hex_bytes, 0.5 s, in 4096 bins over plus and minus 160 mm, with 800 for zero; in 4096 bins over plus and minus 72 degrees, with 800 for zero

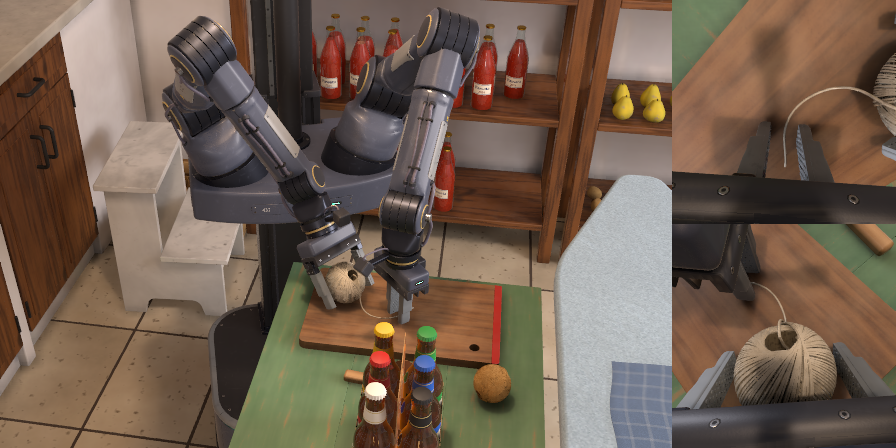R 21 1062 1296, 39 82 -41, -73 0 -69, 90. L 112 1074 1250, 0 100 0, -52 0 85, 24. Base. Camera 1884, 0 57 82, 100 0 0

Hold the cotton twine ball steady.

7FD7FF7FF80280480140A800800800800800800C83800800800
